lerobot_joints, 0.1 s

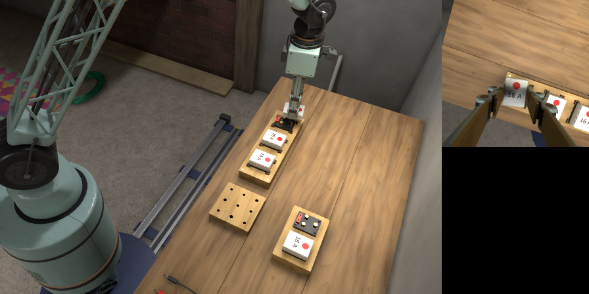R joints 39 33 101 0 45 39, 623 -487 110, 1 -2 -100, -98 -21 -1, 49. Torso joints 50. Base. Camera -238 -691 886, 58 32 -75, 48 -88 0
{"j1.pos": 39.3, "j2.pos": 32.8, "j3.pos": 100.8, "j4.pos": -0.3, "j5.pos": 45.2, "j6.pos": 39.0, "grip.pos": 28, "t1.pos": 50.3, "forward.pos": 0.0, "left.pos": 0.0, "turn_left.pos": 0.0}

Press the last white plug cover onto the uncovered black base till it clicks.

{"j1.pos": 39.4, "j2.pos": 32.3, "j3.pos": 103.5, "j4.pos": 0.1, "j5.pos": 43.9, "j6.pos": 47.8, "grip.pos": 22, "t1.pos": 50.2, "forward.pos": -0.1, "left.pos": 0.0, "turn_left.pos": 0.0}
